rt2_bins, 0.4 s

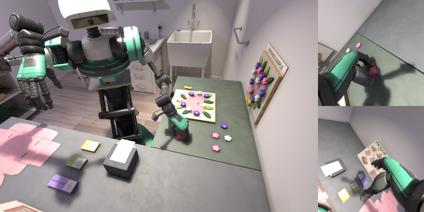R 487 -97 390, 0 0 -100, 100 0 0, 96, tips 15 -12 123, 21 106 124, 4 106 125, -13 107 122, -28 104 102. L 482 359 17, 0 -1 -100, -71 -70 1, 31, tips 15 -24 125, 24 -70 125, 6 -70 126, -10 -40 66, -21 -39 59. Base. Camera 961 198 667, -75 10 -65, 19 98 -7

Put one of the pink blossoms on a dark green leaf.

0 128 128 128 128 128 128 0 128 128 128 128 128 128 128 128 128 128 128 128 128 128 128 128 128 128 128 128 128 217 128 122 126 127 130 127 128 130 127 128 128 126 128 128 126 128 128 128
